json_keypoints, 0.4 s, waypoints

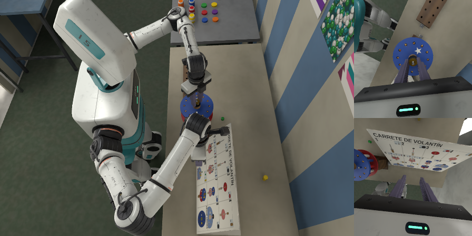R 379 -250 315, 0 0 -100, -8 -100 0, 48. L 392 46 246, 0 0 -100, 81 59 0, 27. Base. Camera 358 -588 1226, -5 49 -87, 100 -4 -8
{"right": {"points": [378.7, -249.2, 434.9, 381.7, -215.5, 314.8, 376.4, -283.5, 315.0]}, "left": {"points": [392.8, 46.6, 366.1, 411.3, 60.3, 246.0, 373.2, 32.6, 246.2]}, "base": [0.0, 0.0, 0.000]}

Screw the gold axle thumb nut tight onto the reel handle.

{"right": {"points": [378.8, -249.0, 434.8, 381.8, -215.3, 314.7, 376.5, -283.3, 314.9]}, "left": {"points": [393.2, 47.0, 366.1, 409.5, 55.0, 246.0, 376.0, 39.1, 246.2]}, "base": [0.0, 0.1, 0.000]}
